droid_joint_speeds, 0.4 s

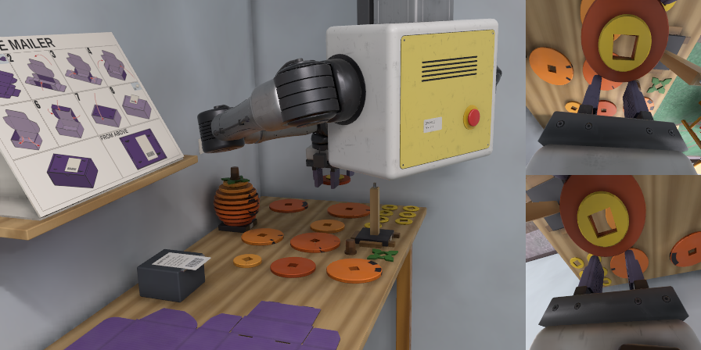R joints 44 45 -49 109 66 -101 -66, 472 -240 168, -3 8 -100, 90 44 0, 36. L joints 73 1 -93 93 70 -83 30, 420 -133 165, 5 -8 -100, -89 -45 -1, 37. Torso joints 391. Base. Camera -807 913 592, 80 -55 -24, -57 -82 -5

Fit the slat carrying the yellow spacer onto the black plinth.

[-0.25, 0.50, 0.08, 0.72, 0.19, 0.10, 0.31, 0.62, -0.02, -0.21, -0.02, 0.41, -0.06, -0.21, 0.57, 0.61, -0.001, 0.000, 0.000, 0.000]
